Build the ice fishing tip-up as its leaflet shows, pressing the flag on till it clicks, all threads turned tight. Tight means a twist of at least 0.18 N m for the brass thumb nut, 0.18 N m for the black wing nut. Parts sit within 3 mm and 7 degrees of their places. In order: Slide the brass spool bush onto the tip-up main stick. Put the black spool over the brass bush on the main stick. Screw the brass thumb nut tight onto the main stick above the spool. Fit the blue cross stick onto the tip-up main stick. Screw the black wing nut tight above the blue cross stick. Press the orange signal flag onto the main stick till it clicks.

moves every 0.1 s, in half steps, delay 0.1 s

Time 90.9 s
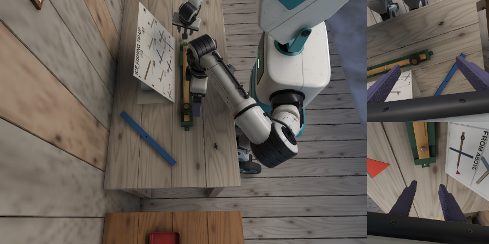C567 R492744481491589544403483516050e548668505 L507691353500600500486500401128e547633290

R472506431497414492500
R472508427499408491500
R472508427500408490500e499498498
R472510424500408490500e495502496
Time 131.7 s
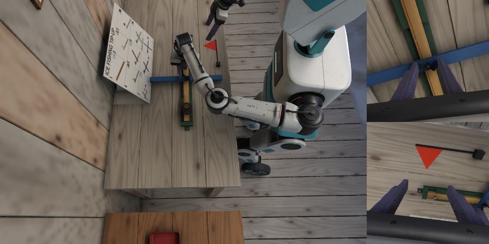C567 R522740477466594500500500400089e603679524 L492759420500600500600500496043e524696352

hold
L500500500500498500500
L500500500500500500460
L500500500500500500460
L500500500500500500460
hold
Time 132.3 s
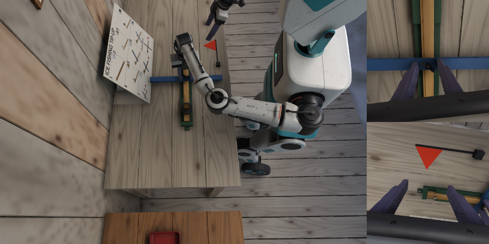C567 R522740477466594500500500400089e603679524 L492760420500600500599500515043e524696352

L500500500500500500460
L500500500500500500490
L500500500500500500494
L500500500500500500494
L500500500500500500494
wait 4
L500500500500546500500
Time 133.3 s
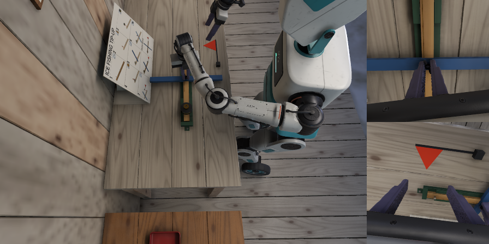C567 R522740477466594500500500400089e603679524 L492759420500600500599500515012e524696352

L500500500500592500500
L500500500500608500500e499490498
L500500500500608500500
L500500500500608500500
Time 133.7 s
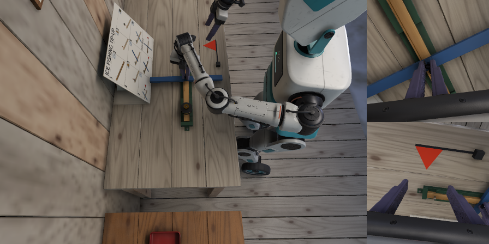C567 R522740477466594500500500400089e603679524 L492760420500600500592500460012e524696352

L500500500500608500500
L500500500500608500500
L502500499500608500500e498490497
L502500499500608500500
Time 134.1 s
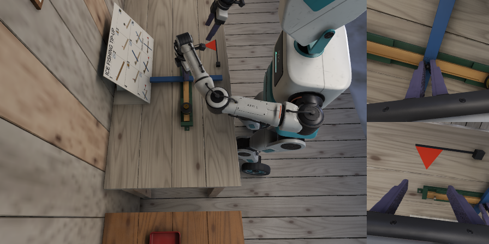C567 R522740477466594500500500400089e603679524 L492760420500600500533500406012e524695352

L500500500500608500500
L500500500500608500500
L500500500500608500500
L500500500500608500500e500494500
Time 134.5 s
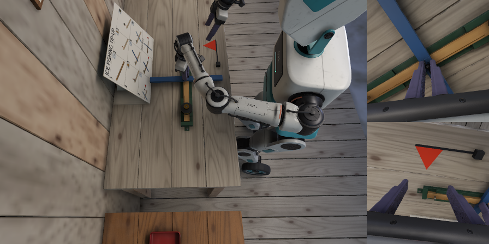C567 R522740477466594500500500400089e603679524 L492760420500600500453500412012e524694352

L500500500500608500500
L500500500500608500500
L499500498500608500500
L499500498500608500500e499494498
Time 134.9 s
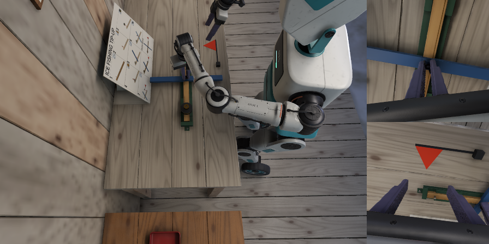C567 R522740477466594500500500400089e603678524 L492760420500600500403500475012e524694352

L499500498500608500500
L499500498500608500500
L500502500500608500500
L500500500500608500500e500496497
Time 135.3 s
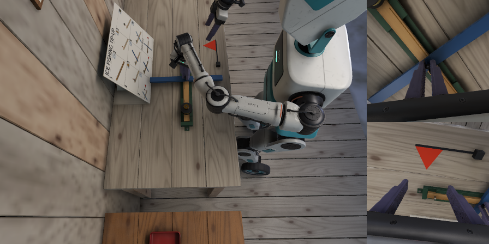C567 R522740477466594500500500400089e603678524 L492760420500600500416500555012e524693352

L500500500500608500500
L500500500500608500500
L500500500500608500500e500492500
L500500500500608500500
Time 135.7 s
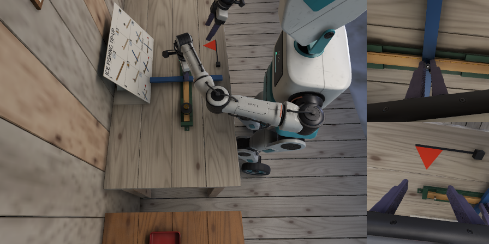C567 R522740477466594500500500400089e603679524 L493760420500600500484500599012e524693352

L500502500500608500500
L500500500500608500500
L498500501500600500531
L498500501500562500500
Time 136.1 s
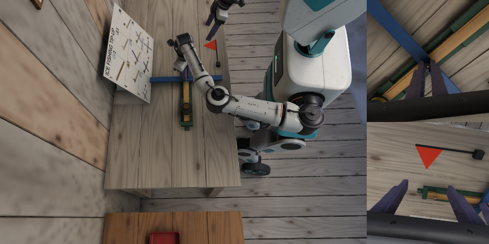C567 R522740477466594500500500400089e603679524 L493760420500600500562500579012e524692352

hold
hold
L502500499500500500500
hold
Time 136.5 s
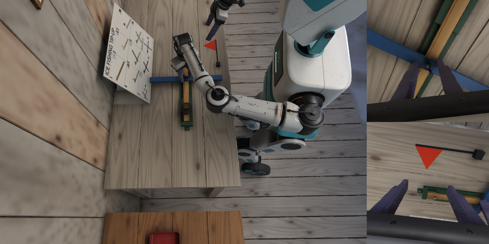C567 R522740477466594500500500400089e603679524 L492760420500600500581500559043e524692352

L500500500500492500500e500494500
L500500500500454500500e500496500
L500500500500414500500
L500502500500396500500e500500497
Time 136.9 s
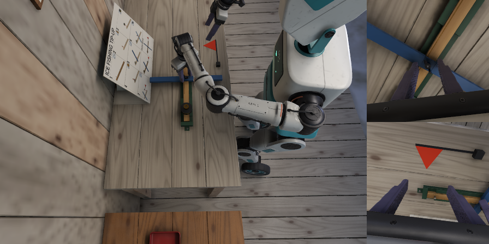C567 R522740477466594500500500400089e603678524 L492760420500600500571500570043e524692352

L498500501500392500500
L500500500500392500500
L500500500500392500500
L500500500500392500500e500500500
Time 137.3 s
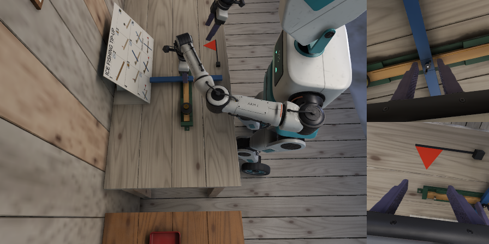C567 R522740477466594500500500400089e603678524 L492760420500600500498500600043e524693352

L500500500500392500500
L500500500500392500500
L500500500500392500500e500500497
L500500500500392500500
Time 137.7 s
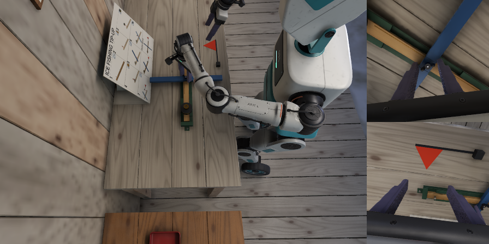C567 R522740477466594500500500400089e603678524 L492760420500600500425500566043e524693351

L500500500499392498500
L502500499499392498500e501502502
L502500499500394500500
L500500500500394500500
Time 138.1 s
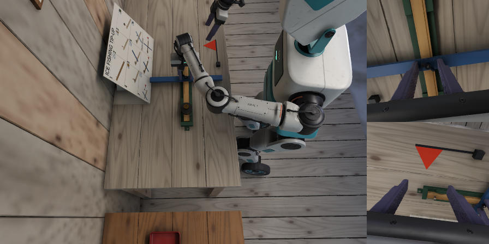C567 R522740477466594500500500400089e603678524 L492760420500600500401500489043e524693352

L500500500500392500500e500500503
L500500500500392500500
L500500500500392500500
L500500500500392500500e501502502
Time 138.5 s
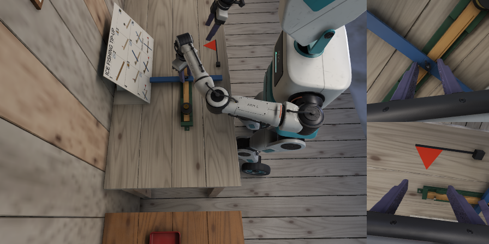C567 R522741477466594500500500400089e603679524 L492760420500600500441500420043e524694351

L500500500500392500500
L500500500500392500500
L500502500502392499500e499504498
L500500500500392500500
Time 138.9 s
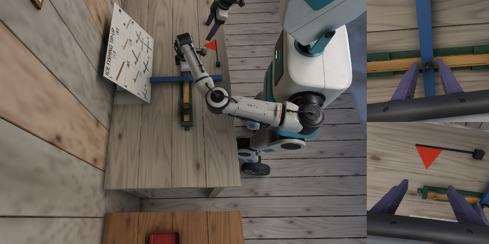C567 R522740477466594500500500400089e603678524 L492760420500600500519500402043e524695352

L500498500500392500500
L501500502500394500500e502504499
L500502500500394500500
L500500500500392500500
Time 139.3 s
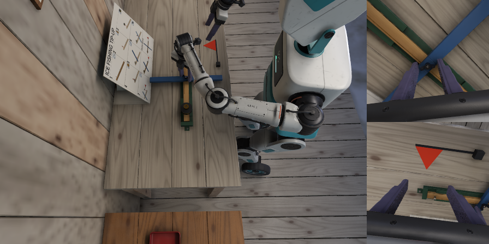C567 R522740477466594500500500400089e603679524 L492760420500600500585500448043e524696352

L500500500500400500500e500502500
L500500500500438500500
hold
hold
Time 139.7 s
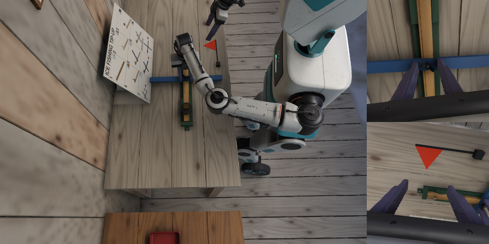C567 R522740477466594500500500400089e603679524 L492760420500600500599500513043e524696352

L500500500500500500460
L500500500500500500460
L500500500500500500460
L500500500500500500469
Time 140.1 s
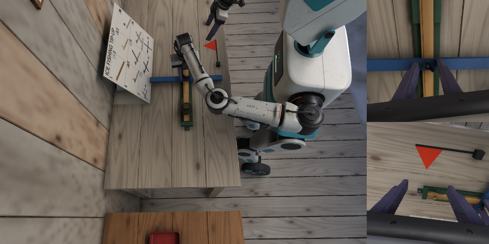C567 R522740477466594500500500400089e603679524 L492760420500600500599500514030e524696352

hold
hold
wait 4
L500500500500546500500
L500500500500592500500
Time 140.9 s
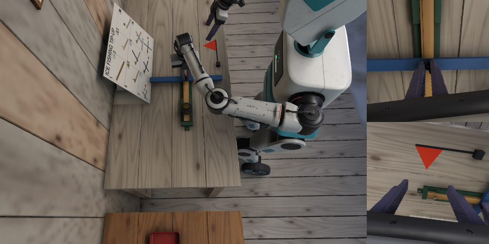C567 R522740477466594500500500400089e603679524 L492760420500600500600500509012e524696352

L500500500500606500500e499490498
L500500500500608500500
L500500500500608500500
L500500500500608500500
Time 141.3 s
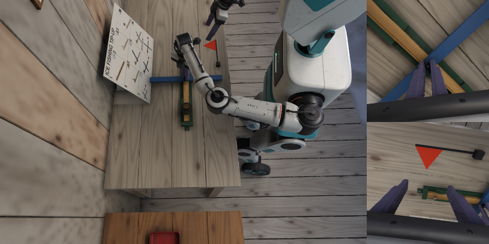C567 R522740477466594500500500400089e603679524 L492760420500600500575500434012e524695352

L500500500500608500500
L500500500500608500500e499490498
L500500500500608500500
L500500500500608500500
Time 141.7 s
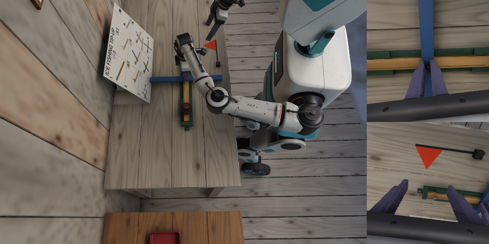C567 R522740477466594500500500400089e603679524 L492760420500600500502500400012e524694352

L500500500500608500500
L500500500500608500500
L500500500500608500500e499492498
L500500500500608500500
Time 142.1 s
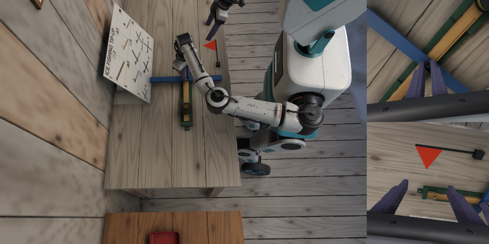C567 R522740477466594500500500400089e603679524 L492760420500600500428500431012e524694352

L500500500500608500500
L500500500500608500500
L500500500500608500500e500496500
L500500500500608500500
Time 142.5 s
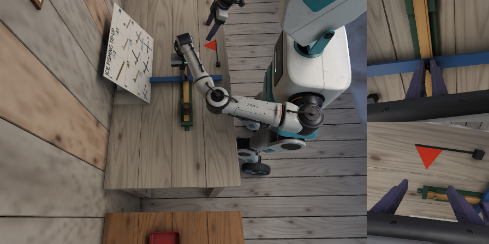C567 R522740477466594500500500400089e603679524 L492760420500600500400500506012e524694351

L500500500500608500500
L500500500500608500500
L500500500500608500500e498490501
L500500500500606500500
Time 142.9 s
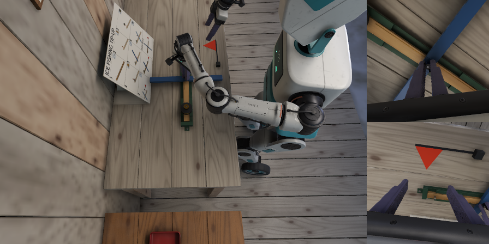C567 R522740477466594500500500400089e603678524 L492760420500600500437500578012e524693351

L500500500500606500500
L500500500500608500500
L500500500500608500500
L500500500500608500500e500494503
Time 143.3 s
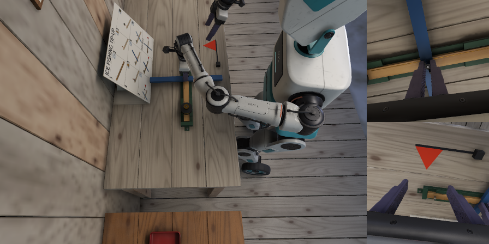C567 R522740477466594500500500400089e603679524 L492760420500600500514500599012e524692351

L500500500500608500500
L500500500500600500531
L500500500500562500500
L500500500500522500500
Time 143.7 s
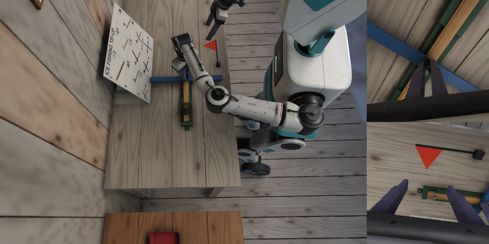C567 R522740477466594500500500400089e603679524 L492760420500600500578500562012e524692351

hold
hold
hold
L500500500500492500500
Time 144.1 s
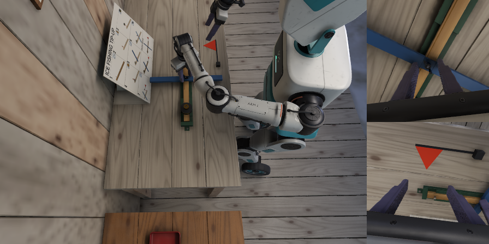C567 R522740477466594500500500400089e603679524 L492760420500600500581500559043e524692352

L500500500500458500500
L500500500500422500500e500500500
L500500500500406500500
L500500500500404500500
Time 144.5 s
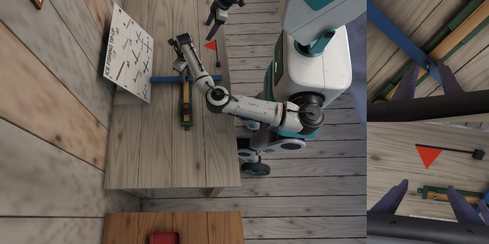C567 R522740477466594500500500400089e603678524 L492760420500600500551500586043e524692352

L500502500500404500500e498496501
L500500500500404500500
L499498498500404500500
L500500500500404500500
